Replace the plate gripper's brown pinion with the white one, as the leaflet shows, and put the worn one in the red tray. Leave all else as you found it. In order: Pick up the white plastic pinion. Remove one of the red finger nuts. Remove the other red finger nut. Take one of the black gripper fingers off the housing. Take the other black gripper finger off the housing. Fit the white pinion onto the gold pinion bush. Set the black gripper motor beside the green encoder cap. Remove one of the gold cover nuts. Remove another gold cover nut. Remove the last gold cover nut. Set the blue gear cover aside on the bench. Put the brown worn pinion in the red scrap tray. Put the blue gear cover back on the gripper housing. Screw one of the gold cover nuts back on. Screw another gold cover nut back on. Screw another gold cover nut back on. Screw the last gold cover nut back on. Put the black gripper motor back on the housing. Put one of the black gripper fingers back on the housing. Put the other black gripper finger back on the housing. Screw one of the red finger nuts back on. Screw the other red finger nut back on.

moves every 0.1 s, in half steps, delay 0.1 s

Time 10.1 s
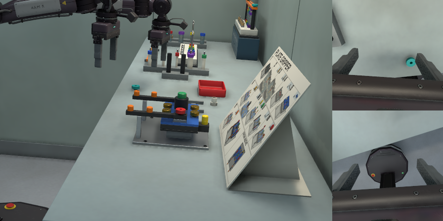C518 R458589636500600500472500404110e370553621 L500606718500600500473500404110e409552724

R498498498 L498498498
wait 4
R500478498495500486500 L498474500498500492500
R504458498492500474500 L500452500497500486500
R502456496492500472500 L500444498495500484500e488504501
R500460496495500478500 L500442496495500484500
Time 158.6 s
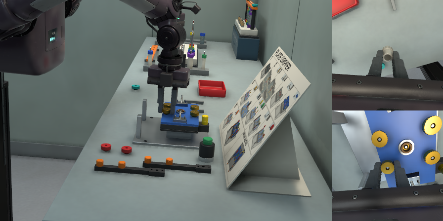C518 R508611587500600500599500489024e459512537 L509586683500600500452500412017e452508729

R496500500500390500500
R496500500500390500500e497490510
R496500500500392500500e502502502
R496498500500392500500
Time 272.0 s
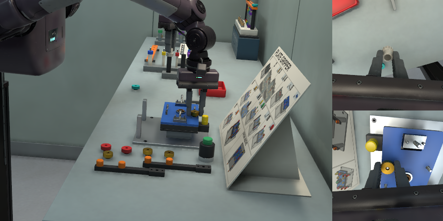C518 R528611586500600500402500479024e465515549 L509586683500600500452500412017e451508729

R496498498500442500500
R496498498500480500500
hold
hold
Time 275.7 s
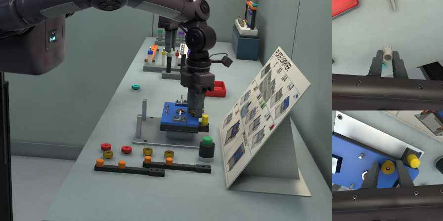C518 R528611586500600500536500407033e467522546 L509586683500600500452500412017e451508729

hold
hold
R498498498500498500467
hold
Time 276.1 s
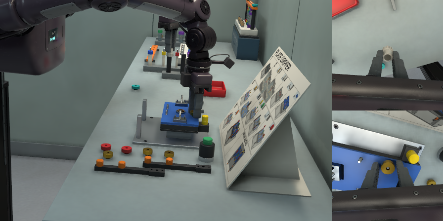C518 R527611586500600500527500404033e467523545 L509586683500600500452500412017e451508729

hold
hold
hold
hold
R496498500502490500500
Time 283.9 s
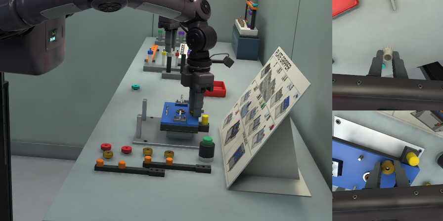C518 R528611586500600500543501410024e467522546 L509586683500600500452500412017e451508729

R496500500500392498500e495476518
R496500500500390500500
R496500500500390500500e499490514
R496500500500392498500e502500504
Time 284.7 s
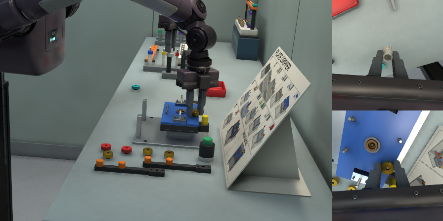C518 R528611586500600500586500551024e465515549 L509586683500600500452500412017e451508729

R496500500500392498500e502502504
R496500500500392500500e504506504
R496500500500392500500e504506504
R496500500500392500500e504506504
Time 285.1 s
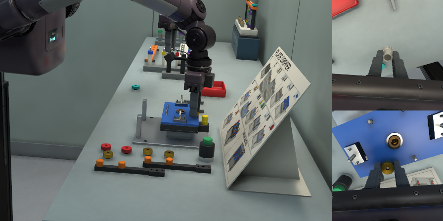C518 R527611586500600500520500598023e465515549 L509586683500600500452500412017e451508729

R496500500500390500500e504506504
R496500500500390500500e504504506
R496500500500392500500e504504506
R496500500500392500500e504506504
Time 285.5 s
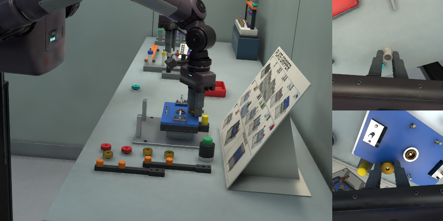C518 R527611586500600500440500580023e465515549 L509586683500600500452500412017e451508729

R496498500500390500500e504504504
R496498500500390500500e504504506
R496498500500392500500e504504506
R496498500500392500500
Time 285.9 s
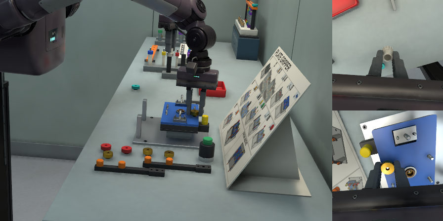C518 R528611586500600500400500510023e465515549 L509586683500600500452500412017e451508729

R496498500500402500500
R496498500500442500500
R496498500500482500500
hold
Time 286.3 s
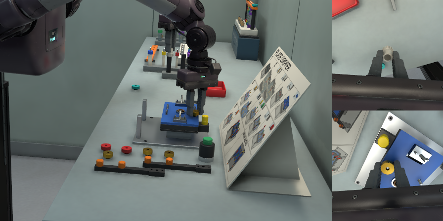C518 R528611586500600500415500447023e464512551 L509586683500600500452500412017e451508729

hold
R496498500500500500515
R496498500500500500510
hold
hold
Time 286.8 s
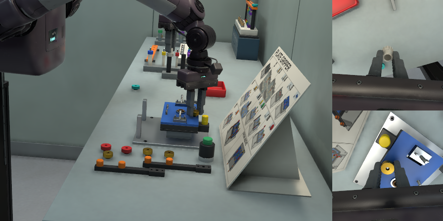C518 R528611586500600500417500445024e464512551 L509586683500600500452500412017e451508729

R498500498500512500500
R498500498500552500500
R498498496500592500500
R498498496502606500500
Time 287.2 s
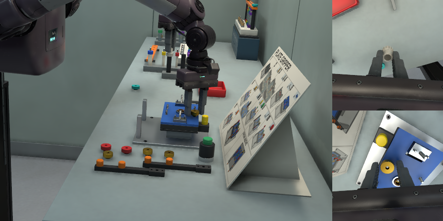C518 R527611586500600500408500460033e464513550 L509586683500600500452500412017e451508729

R498500498500608500500
R496500498500610500500
R496498500500610500500
R498498500500608500500e506518498
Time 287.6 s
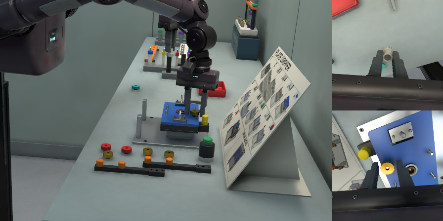C518 R527611586500600500409500541033e466519546 L509586683500600500452500412017e451508729

R498500500500608500500
R496500498500608500500e504506504
R496498498500608500500e502500506
R496498500500608500500e502500506
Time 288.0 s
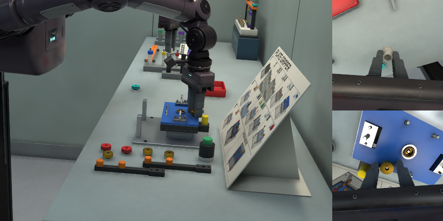C518 R528611586500600500469499595033e467522545 L509586683500600500452500412017e451508729

R496498500500610500500e502500506
R498498498500610500500e504504506
R498498498500608500500e504506506
R496500498500608500500e504504506
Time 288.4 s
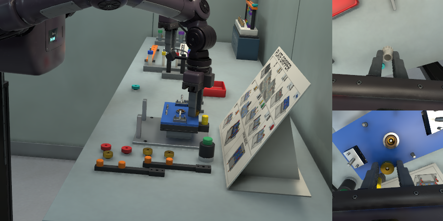C518 R528611586500600500550500587033e467522545 L509586683500600500452500412017e451508729

R496498498500608500500e503500508
R496498498500608500500e503502508
R496498500500610500500e503502508
R498500500500610500500e504506506
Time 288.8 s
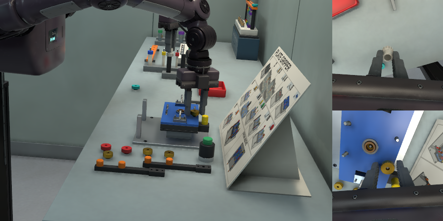C518 R527611586500600500598500522033e467522545 L509586683500600500452500412017e451508729

R498500498500608500500e504504506
R496500498500608500500e502500506
R496498498500608500500e502504504
R496498498502608500500e504504504
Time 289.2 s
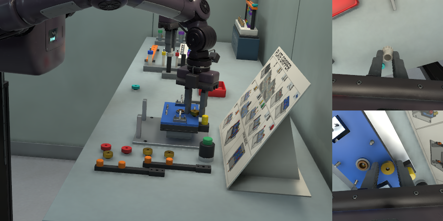C518 R528611586500600500582500442033e467522546 L509586683500600500452500412017e451508729

R498498498502600500500
R498498498500558500500
R496500498500518500500
hold
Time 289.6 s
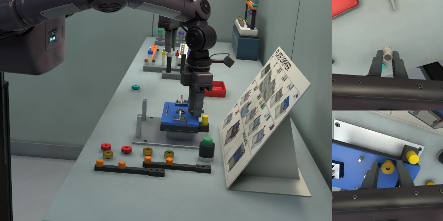C518 R528611586500600500529500404033e467523545 L509586683500600500452500412017e451508729

R496498500500500500500
R496498500500500500467
hold
R498500498
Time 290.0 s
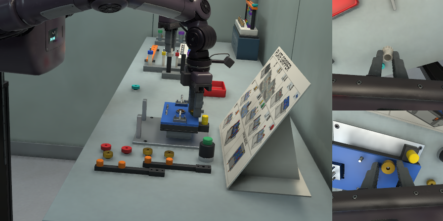C518 R527611586500600500527500404033e467523545 L509586683500600500452500412017e451508729

hold
hold
hold
R496498500500490500500
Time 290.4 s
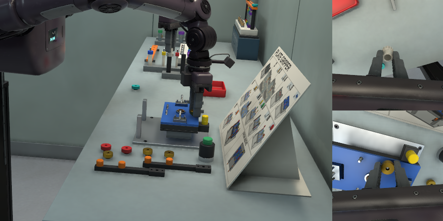C518 R528611586500600500527500404024e467523545 L509586683500600500452500412017e451508729

R496498500500450500500e499486514
R496498500500410500500
R496498500500392500500
R496498500500390500500
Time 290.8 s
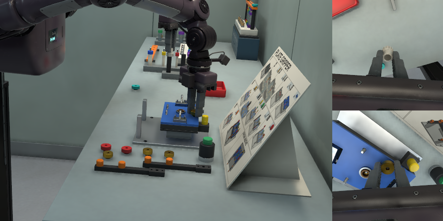C518 R528611586500600500568500427024e466520546 L509586683500600500452500412017e451508729

R496498500500392500500e495476520
R496498500500392500500e497484516
R496498500500390500500e501498508
R496498500500390500500e502504504
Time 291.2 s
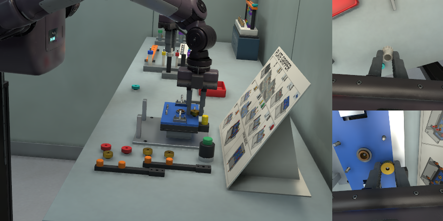C518 R528611586500600500600500501024e465516549 L509586683500600500452500412017e451508729

R496498500500392500500e502504504
R496498500500392500500e504506504
R496498500502392500500e504504504
R496498500502392500500e502502504
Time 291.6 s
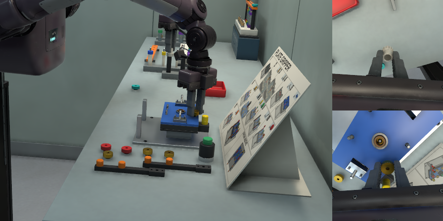C518 R528611586500600500566500575024e465516549 L509586683500600500452500412017e451508729

R496498500500390500500e502502506
R496498500500390500500e504506504
R496498500502392500500e504506502
R496498500502392500500e504504504
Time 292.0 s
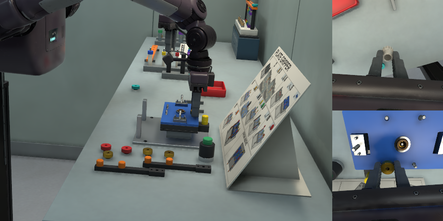C518 R528611586500600500489500599024e465515549 L509586683500600500452500412017e451508729

R496498500500390500500e504504506
R496498500500390500500e504506504
R496498500502392500500e504506504
R496498500502392500500e502504504
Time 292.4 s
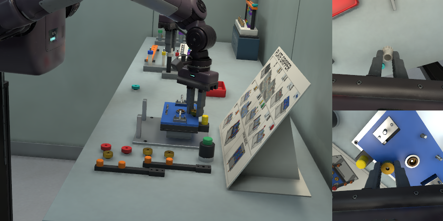C518 R528611586500600500419500558024e465515549 L509586683500600500452500412017e451508729

R496498500500392500500e504504506
R496498500500392500500e504504504
R496498500502392500500
R496498500502402500500
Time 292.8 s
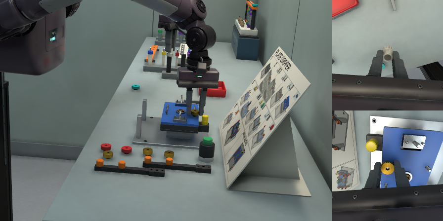C518 R528611586500600500402500479024e465515549 L509586683500600500452500412017e451508729

R496498500500440500500
hold
hold
R496498500500502500514
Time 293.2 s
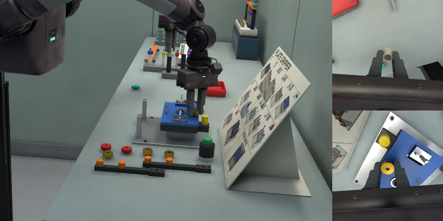C518 R528610586500600500416500445024e464512551 L509586683500600500452500412017e451508729

R496498500500502500509
hold
hold
hold
hold
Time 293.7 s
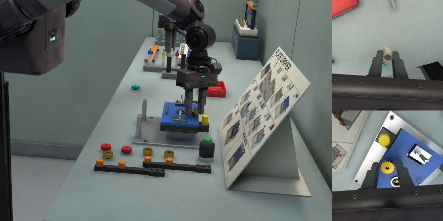C518 R527610586500600500416500445033e464512551 L509586683500600500452500412017e451508729

hold
R498500496500528500500
R498500498500574500500
R498498498500602500500
R496498498500608500500
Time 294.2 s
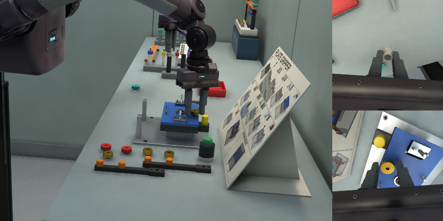C518 R528611586500600500405500469033e465514550 L509586683500600500452500412017e451508729

R496498498500608500500
R496500498500608500500
R498500500500608500500
R498498500500610500500e504514500
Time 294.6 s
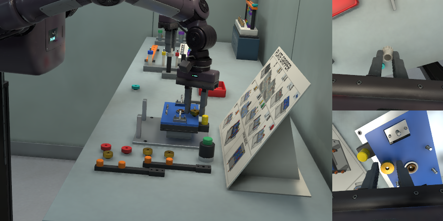C518 R527610586500600500413500550033e466520546 L509586683500600500452500412017e451508729

R496498498500608500500e502500506
R496498498500608500500e502502504
R496500500500610500500e504504506
R498500498500610500500e504504506
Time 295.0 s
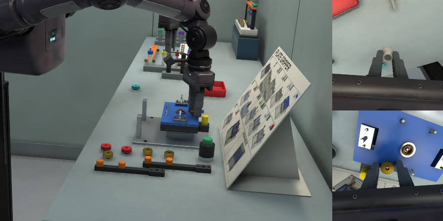C518 R527610586500600500478500598033e467522546 L509586683500600500452500412017e451508729

R498498498500608500500e504502506
R496498498500608500500e504502506
R496498500498608500500e502502506
R498498498498608500500e504508506
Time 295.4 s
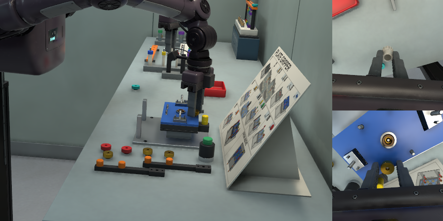C518 R527610586500600501558500581033e467522545 L509586683500600500452500412017e451508729

R498498500500610500500e504506506
R496500498500610500500e502500506
R496498498500608500500e502500506
R496498500500608500500e502502506
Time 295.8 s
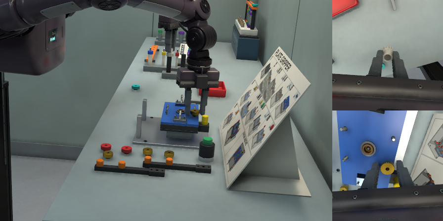C518 R528610586500600500599500511033e467522546 L509586683500600500452500412017e451508729

R496498498500610500500e504506504
R498500498500610500500e504504506
R498500498500608500500e502500506
R496498500500608500500e502504504
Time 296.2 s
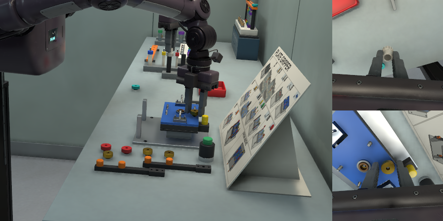C518 R528610586500600500575500434033e467522546 L509586683500600500452500412017e451508729

R496498498500610500500e502504504
R496500498500608500500
R498498500500580500500
R498500498502536500500
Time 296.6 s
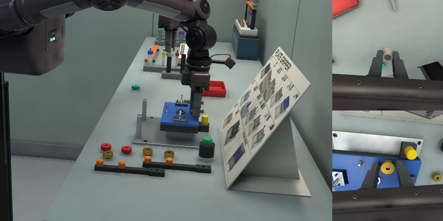C518 R527610586500600500502500400033e467523545 L509586683500600500452500412017e451508729

hold
hold
R496498500500498500467
hold
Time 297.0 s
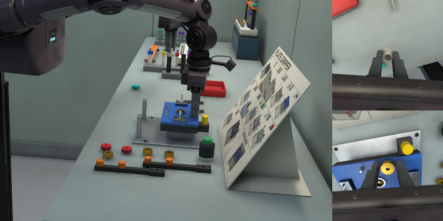C518 R528611586500600501486500401033e467524545 L509586683500600500452500412017e451508729

hold
hold
hold
R498498500500472498500e499490508
